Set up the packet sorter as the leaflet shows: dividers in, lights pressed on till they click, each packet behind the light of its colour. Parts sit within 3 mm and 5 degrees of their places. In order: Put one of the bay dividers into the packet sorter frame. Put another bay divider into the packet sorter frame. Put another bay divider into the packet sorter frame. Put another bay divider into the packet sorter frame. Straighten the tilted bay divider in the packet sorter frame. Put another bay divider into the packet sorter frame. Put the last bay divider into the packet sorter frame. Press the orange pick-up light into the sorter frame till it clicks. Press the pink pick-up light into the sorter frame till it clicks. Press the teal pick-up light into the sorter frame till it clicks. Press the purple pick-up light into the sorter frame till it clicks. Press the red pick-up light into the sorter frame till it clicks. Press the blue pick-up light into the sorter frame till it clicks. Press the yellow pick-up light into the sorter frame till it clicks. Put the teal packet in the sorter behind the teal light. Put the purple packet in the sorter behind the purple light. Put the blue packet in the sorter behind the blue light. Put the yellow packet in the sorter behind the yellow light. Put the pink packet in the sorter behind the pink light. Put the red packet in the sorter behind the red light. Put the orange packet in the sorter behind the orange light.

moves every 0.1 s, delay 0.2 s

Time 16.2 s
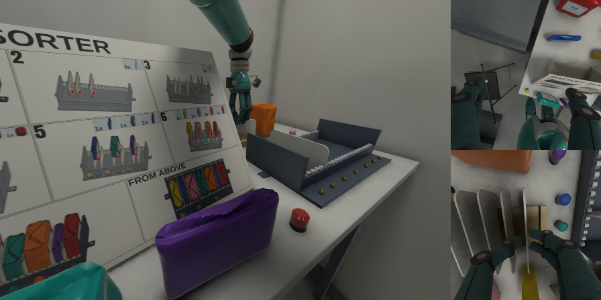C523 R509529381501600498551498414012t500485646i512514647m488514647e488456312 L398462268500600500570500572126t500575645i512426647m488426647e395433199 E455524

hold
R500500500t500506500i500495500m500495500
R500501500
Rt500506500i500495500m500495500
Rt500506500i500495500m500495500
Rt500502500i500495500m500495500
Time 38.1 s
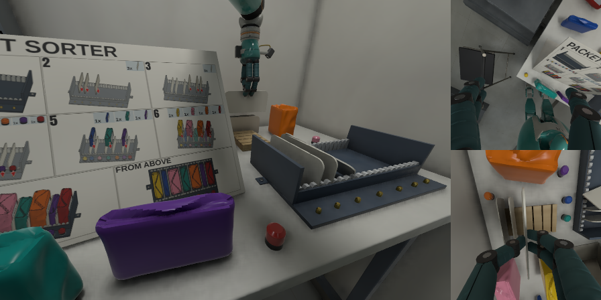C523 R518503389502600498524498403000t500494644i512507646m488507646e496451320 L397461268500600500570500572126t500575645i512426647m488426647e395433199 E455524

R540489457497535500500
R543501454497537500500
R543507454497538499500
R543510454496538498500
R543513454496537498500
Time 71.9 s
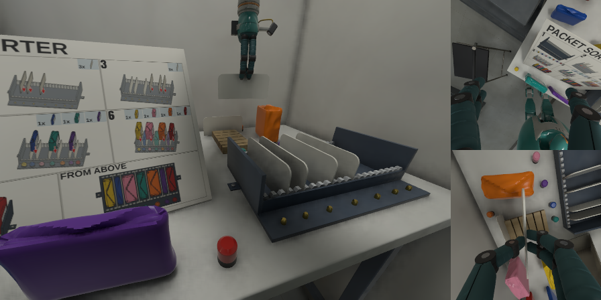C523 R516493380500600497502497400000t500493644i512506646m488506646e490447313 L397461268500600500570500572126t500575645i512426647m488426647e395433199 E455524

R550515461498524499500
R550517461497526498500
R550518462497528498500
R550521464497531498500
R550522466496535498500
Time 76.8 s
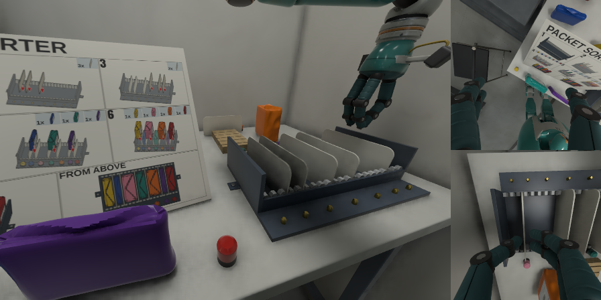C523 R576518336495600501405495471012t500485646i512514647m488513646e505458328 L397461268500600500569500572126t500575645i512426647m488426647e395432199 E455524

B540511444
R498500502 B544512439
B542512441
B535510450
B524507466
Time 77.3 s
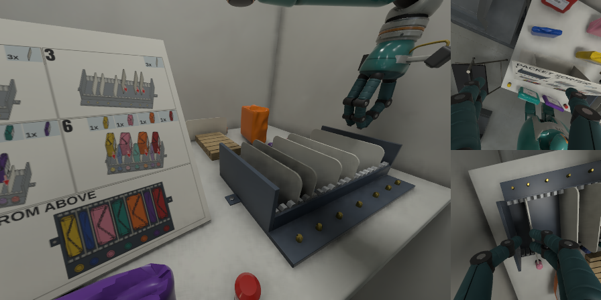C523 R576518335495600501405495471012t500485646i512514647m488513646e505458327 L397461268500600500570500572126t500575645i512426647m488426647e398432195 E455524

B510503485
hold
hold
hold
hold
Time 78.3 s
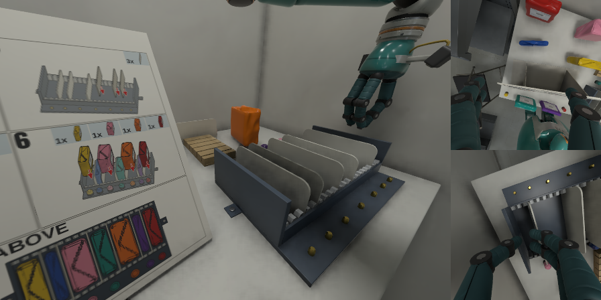C523 R576518335495600501405495471012t500485646i512514647m488513646e505458328 L397461268500600500570500572126t500575645i512426647m488426647e395432199 E455524

R485499504500507500500
R470498507499514500500
R455496510499521499500
R446495513499526499500
R442495514499528499500
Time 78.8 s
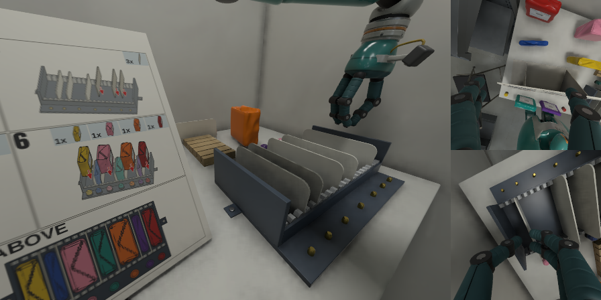C523 R567518337495600501401495484012t500485646i512514647m488513646e499458324 L397461268500600500570500572126t500575645i512426647m488426647e395432199 E455524

R441495515499528500500
R441496515499527500500
R442496516499527500500
R443496519500525500500
R444496522500523500500e489498477
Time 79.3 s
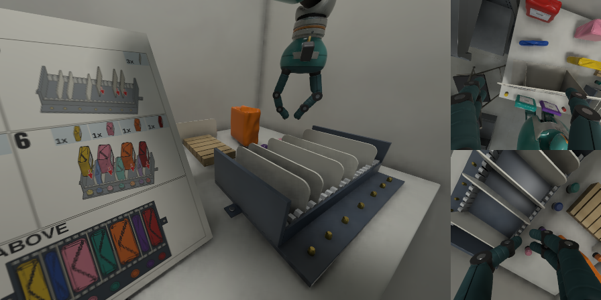C523 R536515345498600500406498534012t500485646i512514647m488513646e479461302 L397461268500600500570500572126t500575645i512426647m488426647e395432199 E455524

R445496524500521500500
R446497526500519501500
R447498529500516501500
R448498532500514501500
R450498533501513500500
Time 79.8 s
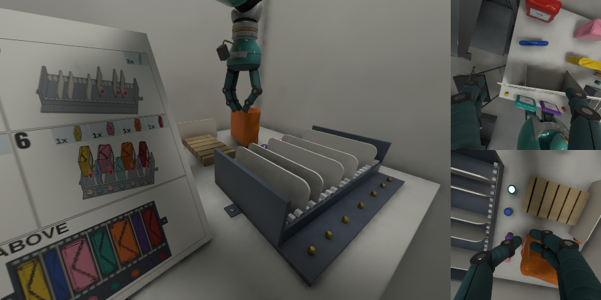C523 R506513357499600500426499567012t500485646i512514647m488513646e474461290 L397461268500600500570500572126t500575645i512426647m488426647e395432199 E455524

R451498534501511500500
R451501534501511501500
R454506533501510501500
R467514524500507501500
R482519514500504501500
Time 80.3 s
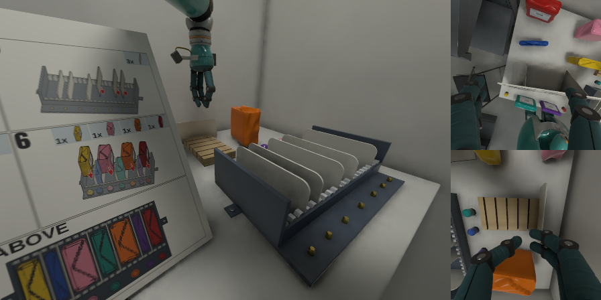C523 R478513374500600501442500581012t500485646i512514647m488513646e477461298 L397461268500600500570500572126t500575645i512426647m488426647e395432199 E455524

R493515507
R499506503501501501500
R501501501
hold
hold
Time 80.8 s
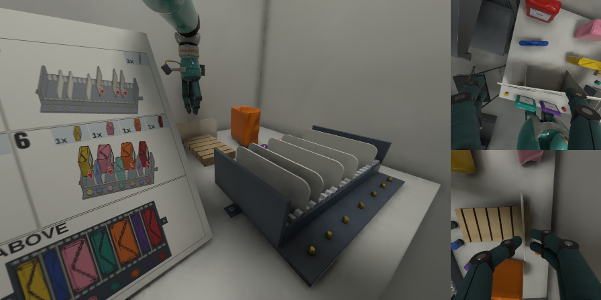C523 R471519379500600501446499584012t500485646i512514647m488513646e482464306 L397461268500600500570500572126t500575645i512426647m488426647e395432199 E455524

hold
R502505499497500506500
R503510498494501511500
R504515499493501512500
R503518499494501511500
R502518499496500507500
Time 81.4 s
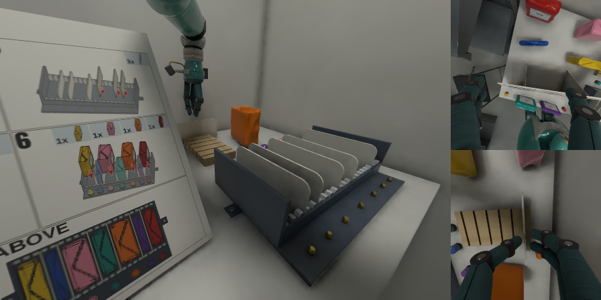C523 R471522379492600496447499585012t500485646i512514647m488513646e483464307 L397461268500600500570500572126t500575645i512426647m488426647e395432199 E455524

R500515499
R500508500
R500503500
hold
hold
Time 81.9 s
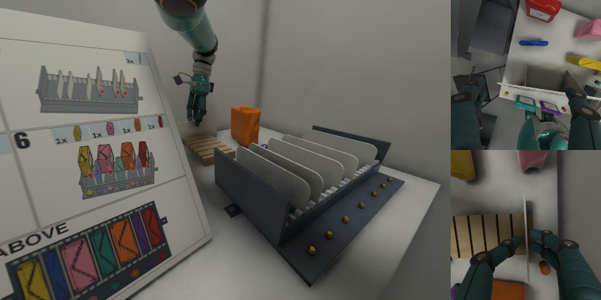C523 R472530378482598490447499585012t500485646i512514647m488513646e485467310 L397461268500600500570500572126t500575645i512426647m488426647e395432199 E455524

Rt500505500i500494500m500496500
R500501500
Rt500505500i500494500m500495500
Rt500505500i500494499m500495500
Rt500505500m500495500
R500498500t500501499i500498499m500499500
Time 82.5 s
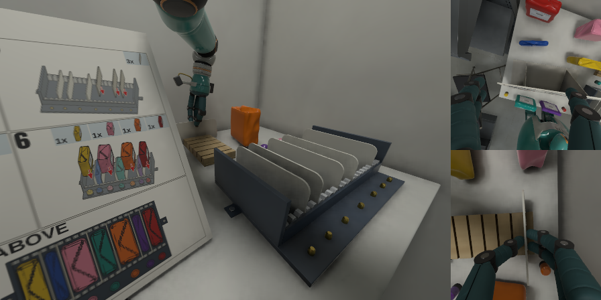C523 R472530378482598490447498585002t500490646i512508647m488509646e485467310 L397461268500600500570500572126t500575645i512426647m488426647e395432199 E455524

R500489500t500512494i500490495m500492496
R500479500t500522486i500482490m500484491
R500471500t500529481i500476487m500478488
R500466500
R500455499t500527483i500477488
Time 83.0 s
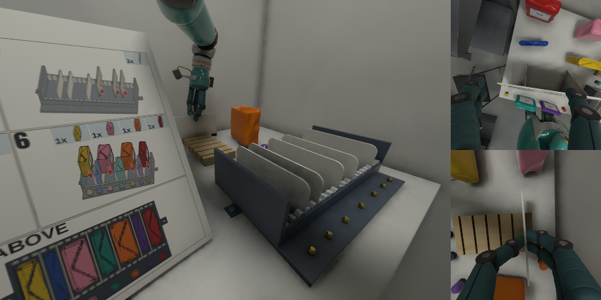C523 R472524378482598490447498585000t500492645i512506646m488507646e485465310 L397461268500600500570500572126t500575645i512426647m488426647e395432199 E455524

R503445497
R511444491500497500500
R521450484500494499500e500460489
R532464475500491499500e498455482
R542478468500488499500e496461476
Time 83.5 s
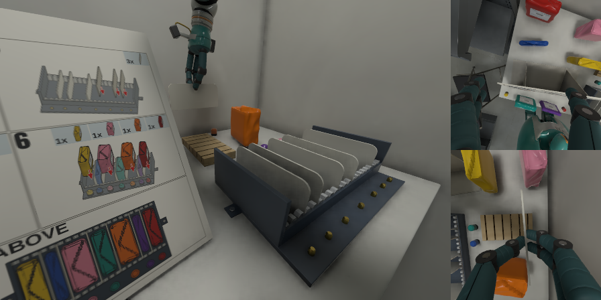C523 R475498376482598491445498584000t500493645i512506646m488507646e485451308 L397461268500600500570500572126t500575645i512426647m488426647e395432199 E455524

R547494464499486498500e495474477
R548502464499485498500e495484481
R550508465500482498500e496490486
R551512467500479498500
R552513470499475498500
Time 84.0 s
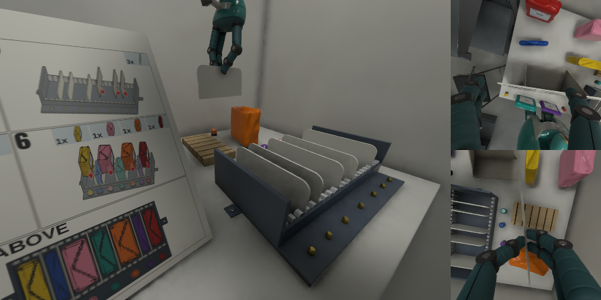C523 R499490359486598487427498568000t500493645i512506646m488507646e483434297 L397461268500600500570500572126t500575645i512426647m488426647e395432199 E455524

R553514473498471498500
R555517476497467499500
R555519479497464500500
R555520482496461500500
R555521483495459501500
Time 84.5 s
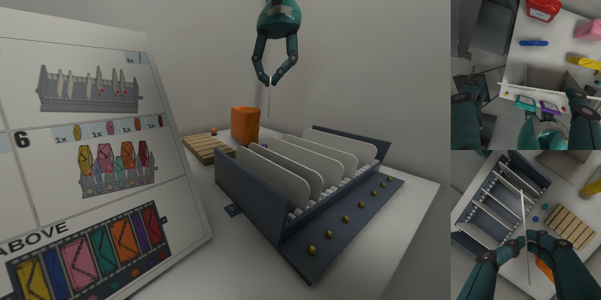C523 R527498344495598480403500523000t500493645i512506646m488507646e484431297 L397460268500600500569500572126t500575645i512426647m488426647e395432199 E455524

R554524484494460502500
R549527486494463502500
R535529491495474501500
R519527495497486501500
R507517498499494500500
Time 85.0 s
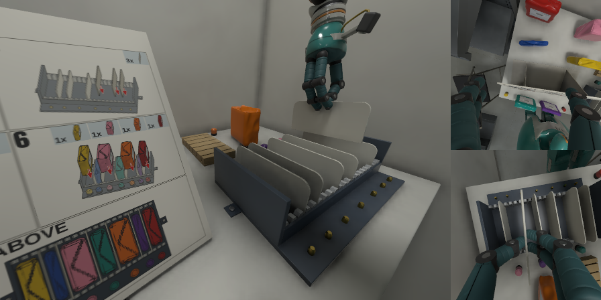C523 R555510336508596472411494456000t500493645i512506646m488507646e493430309 L397460268500600500570500572126t500575645i512426647m488426647e395432199 E455524

R502506499
R500501500
hold
hold
R501504500502502500500
R503507500503503500500e504497502
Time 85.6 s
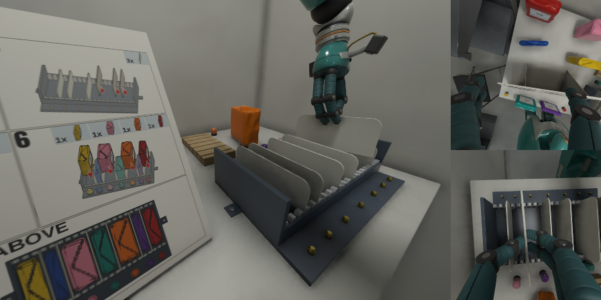C523 R558516335510595471414493449000t500493645i512506646m488507646e495434313 L397460268500600500569500572126t500575645i512426647m488426647e395432199 E455524

R502506500502502500500e504497502
R500504500e503500502
R500508500e500506503
R500510500
R499509502t500526484m500478488
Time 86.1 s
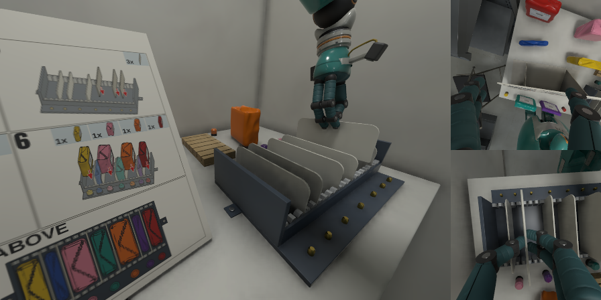C523 R559519335509596473413494451000t500493645i512506646m488507646e496434314 L397461268500600500570500572126t500575645i512426647m488426647e395432199 E455524

R499506503501500501500
R499507501502500501500
R500510498503500502500
R502511497504500503500
R502511497505500503500
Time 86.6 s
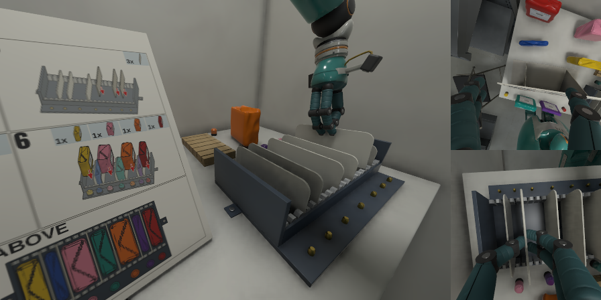C523 R559524336508596474413494451000t500493645i512506646m488507646e497436315 L397461268500600500570500572126t500575645i512426647m488426647e395432199 E455524

R502509497504500502500
R501506498
R500504499
hold
R500502500
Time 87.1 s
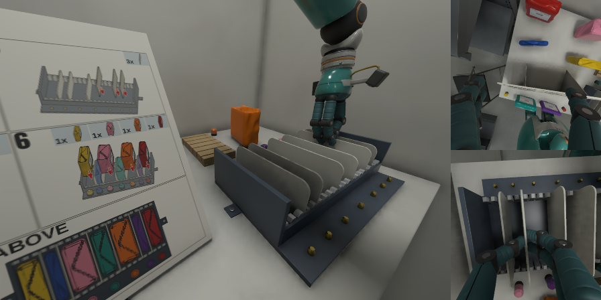C523 R559529334504598480413494451000t500493645i512506646m488507646e499435317 L397461268500600500570500572126t500575645i512426647m488426647e395432199 E455524

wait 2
R500501500t500520489i500483491m500483491
Rt500507497i500494498m500494498
Rt500499500i500501500m500501500
R500498499t500498500i500502500m500502500
R500487499t500497500i500503500m500503500
R498473501501500500500t500497500i500504500m500504500
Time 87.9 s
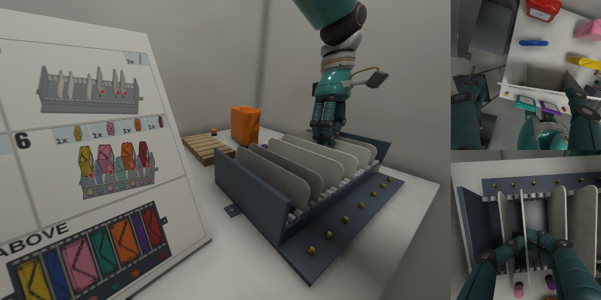C523 R559529334504598480413494451000t500491645i512508647m488508646e499435317 L397461268500600500570500572126t500575645i512426647m488426647e395432199 E455524

R490463510503501501500t500495500i500505500m500504500
R479461520504501502500t500497500
R468472531506501502500t500498500m500502500e491486481
R461486538508501502500
R458494542509501503500
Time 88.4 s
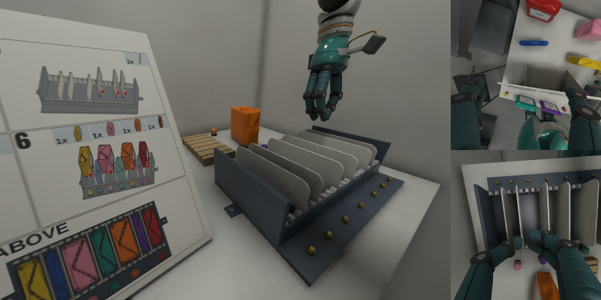C523 R553513340502599485413495451010t500486645i512513647m488513646e496428310 L397461268500600500570500572126t500575645i512426647m488426647e395432199 E455524

R457495542508501503500
R458495542507501503500
R458496542506501502500
R457497543506501502500e497510503
R457497543506501502500e500509506
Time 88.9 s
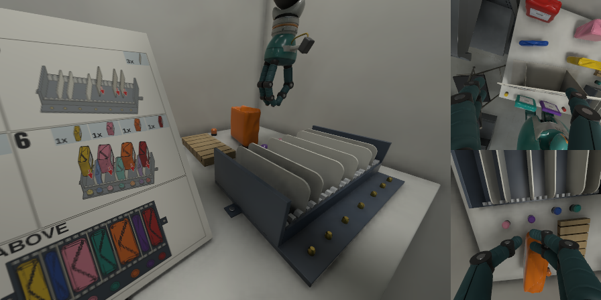C523 R530509362498600499412498452011t500485645i512514647m488514646e490429305 L397461268500600500570500572126t500575645i512426647m488426647e395432199 E455524

R458496543506501503500
R458496543506501503500
R458497543505501502500
R458499543505501502500
R460507541505501502500
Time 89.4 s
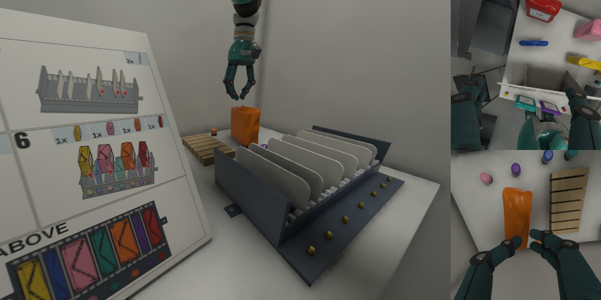C523 R506508385495600508412499453011t500485645i512514647m488514646e490436309 L397461268500600500570500572126t500575645i512426647m488426647e395432199 E455524

R464517538505501502500
R477536526504500502500
R490549513
R498547504
R500535501
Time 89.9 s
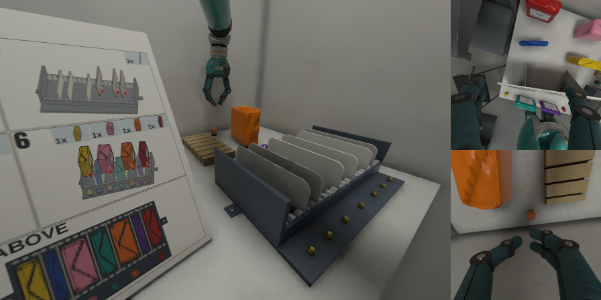C523 R489519403493599514411500454011t500485645i512514647m488514646e496450320 L397461268500600500570500572126t500575645i512426647m488426647e395432199 E455524

R501519500501500500500
R501507500
hold
R500501500
hold
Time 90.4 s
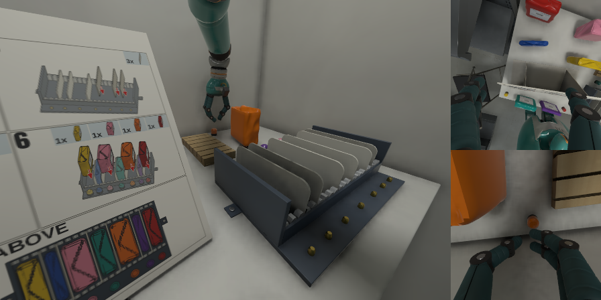C523 R488531403492599515411500454011t500485645i512514647m488514646e496459321 L397461268500600500569500572126t500575645i512426647m488426647e395432199 E455524

hold
R498506497t500495500i500505500m500505500
R496512493t500491500i500509500m500509500
R495517492e493511494
R495518493t500495500e494513495
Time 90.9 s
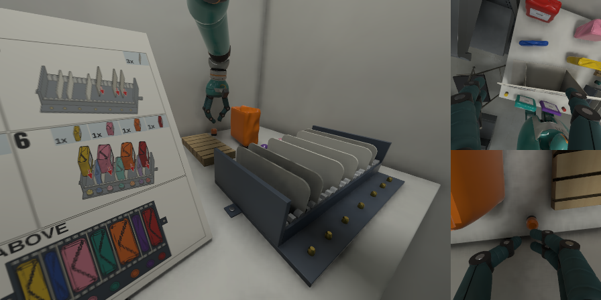C523 R488533402492598516411500454016t500483645i512516647m488516646e495460321 L397461268500600500570500572126t500575645i512426647m488426647e395432199 E455524

R498518496
R499517499i500501500m500501500
R500510500
hold
hold
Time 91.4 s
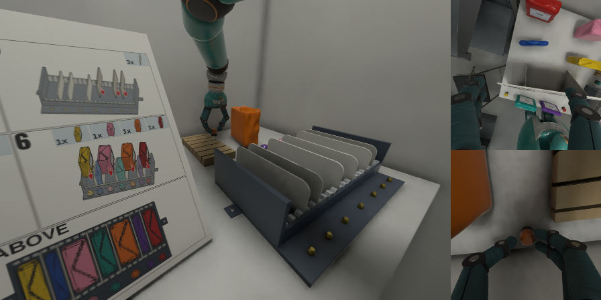C523 R486543400492599515411500454029t500476645i512523647m488522646e493466319 L397461268500600500570500572126t500575645i512426647m488426647e395432199 E455524

hold
Rt500504500i500495500m500496500
R500501501t500511500i500489500m500489500
Rt500507498i500494498m500495499
Rt500501500i500497500m500498500
Rt500508497i500493497m500494498
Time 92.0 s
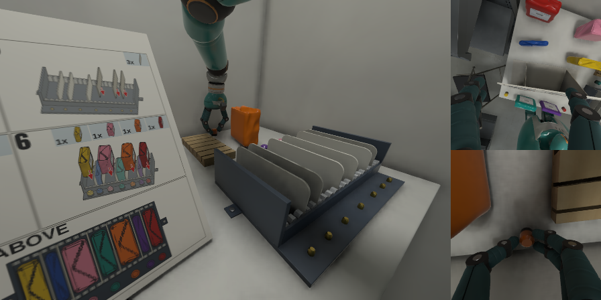C523 R486543400492599515411500454018t500482645i512517647m488517647e493466319 L397461268500600500570500572126t500575645i512426647m488426647e395432199 E455524

R500497500t500519492i500484494m500485494
R500484499t500529485i500477490m500478490
R500467499t500528485i500477490m500478490
R500451500
R502442499499500500500i500477490
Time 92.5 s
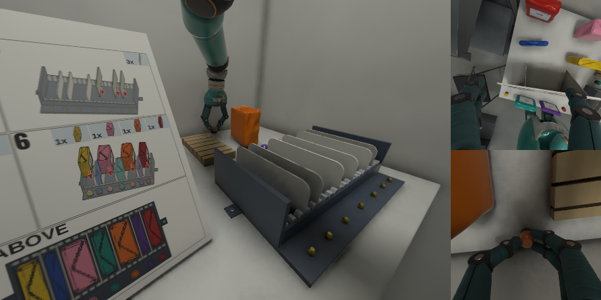C523 R486538400492598516411500454014t500485644i512516646m488515646e493465318 L397461268500600500570500572126t500575645i512426647m488426647e395432199 E455524

R508440496498500499500
R518447491498500499500
R534463483496500498500
R547479475495500498500e499474491
R554491472494500497500e500479492
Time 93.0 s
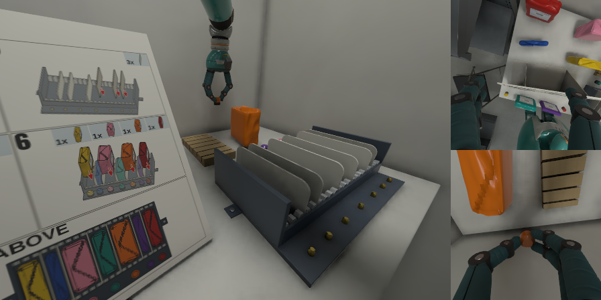C523 R492509397493599514411500454014t500485644i512516646m488515646e492448316 L397461268500600500570500572126t500575645i512426647m488426647e395432199 E455524

R556495471494500497500
R556497471494500496500
R554497472494500497500
R545498477495500497500
R533498483496500498500
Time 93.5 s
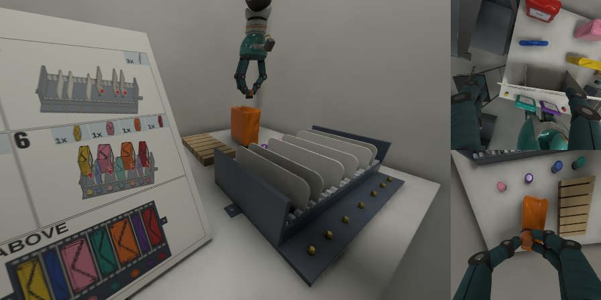C523 R521504382498600504411500454014t500485644i512516646m488515646e493438312 L397461268500600500570500572126t500575645i512426647m488426647e395432199 E455524

R518500491
R506500497499500499500
hold
hold
B498502500
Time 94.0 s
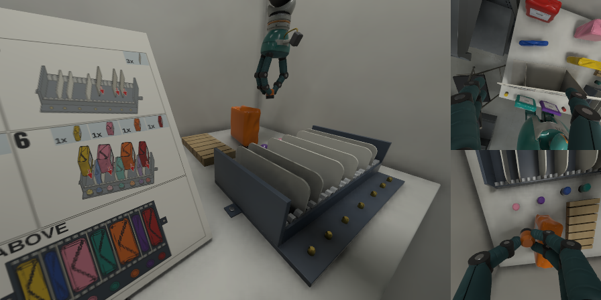C523 R533503376500600500411500454014t500485644i512516646m488515646e495435314 L397461268500600500570500572126t500575645i512426647m488426647e395432199 E455524

B493507500
B487515500
B480522500
B475528500
B472531500
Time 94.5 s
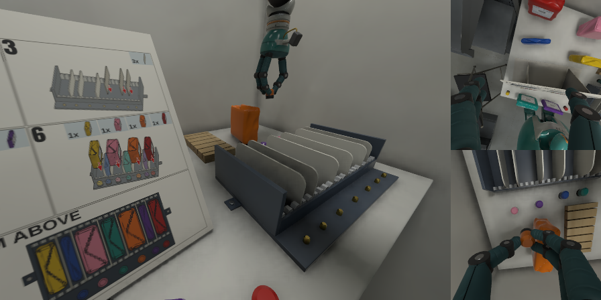C524 R533504376500600499411500454014t500485644i512516646m488515646e495435315 L397461268500600500570500572126t500575645i512426647m488426647e395432200 E455524

B472532500
B473531500
B475528500
B480522500
B486515500
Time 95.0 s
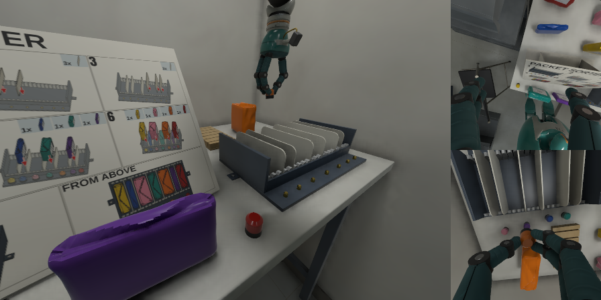C523 R533503376500600499411500454014t500485644i512516646m488515646e495435316 L397461268500600500570500572126t500575645i512426647m488426647e395432202 E455524

B493508500
hold
hold
hold
hold
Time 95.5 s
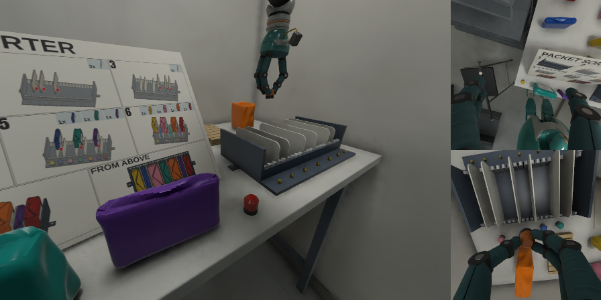C523 R533503376500600500411500454014t500485644i512516646m488515646e495435314 L397461268500600500569500572126t500575645i512426647m488426647e395432199 E455524

hold
hold
hold
R502500499
R510501490
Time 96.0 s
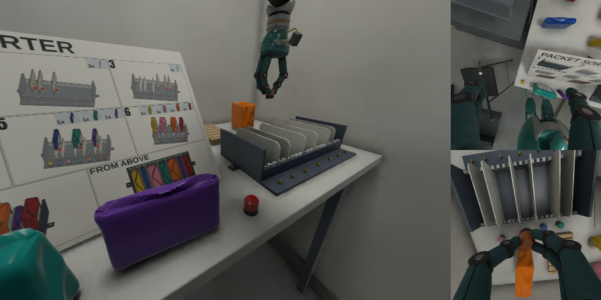C523 R533503376500600499411500454014t500485644i512516646m488515646e495435314 L397461268500600500570500572126t500575645i512426647m488426647e395432199 E455524

R520502480501499501500
R530504470502499502500
R537505464503499503500
R541506460503498503500
R541506459502498502500e516481503
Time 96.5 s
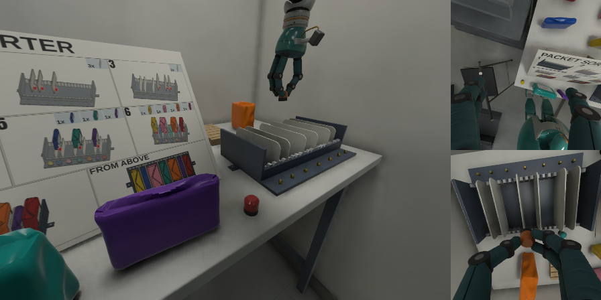C523 R543505367498600502412499453014t500485644i512516646m488515646e495433312 L397461268500600500570500572126t500575645i512426647m488426647e395432199 E455524

R541507460502498502500
R540510462503497503500
R534523469505497504500
R525537478505497505500
R515548487503498503500
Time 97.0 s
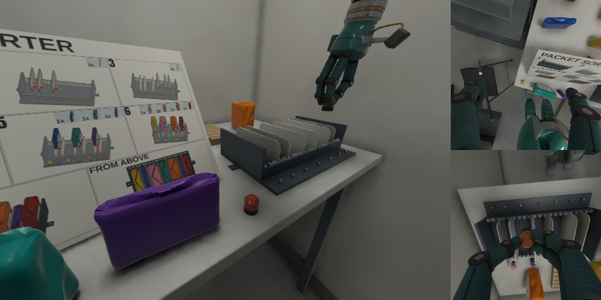C523 R565509346492599508414497449014t500485644i512516646m488515646e505423315 L397460268500600500569500572126t500575645i512426647m488426647e395432199 E455524

R507551495502499501500t500526486i500476489m500478490
R502543498
R500531500
R500517500
R500506500
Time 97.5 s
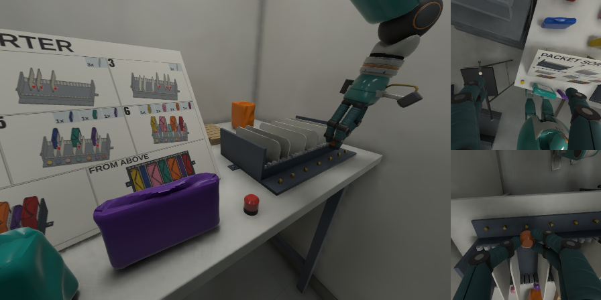C523 R571533342487598512415495447014t500485644i512515646m488515646e519430327 L397460268500600500570500572126t500575645i512426647m488426647e395432199 E455524

hold
R499500500
hold
hold
hold
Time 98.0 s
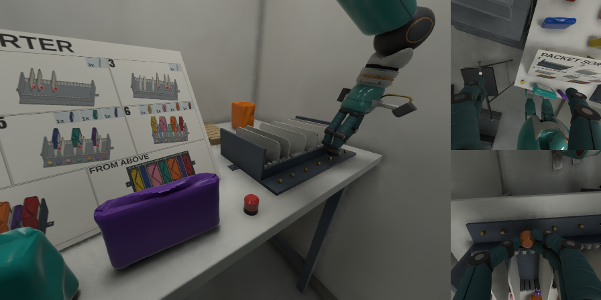C523 R571536342487598513415496447014t500485644i512515646m488515646e519433329 L397460268500600500569500572126t500575645i512426647m488426647e395432199 E455524

R499501500499500499500
R498503500499500498500
R498505500499500498500
R499505500
R500505501
R501506501
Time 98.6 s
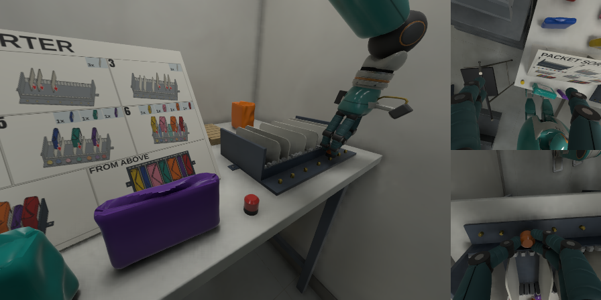C523 R570537342489599511415497447014t500485644i512515646m488515646e518434329 L397460268500600500570500572126t500575645i512426647m488426647e395432199 E455524

R500506500
R500506500
R500506500
R499507500
R499508501
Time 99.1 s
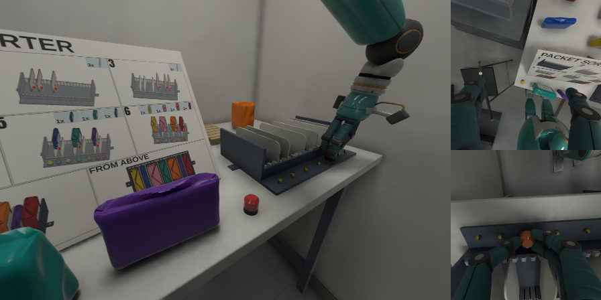C523 R570540342489599511415497447013t500485644i512516646m488515646e518436330 L397460268500600500570500572126t500575645i512426647m488426647e395432200 E455524

R500500501
hold
hold
hold
hold
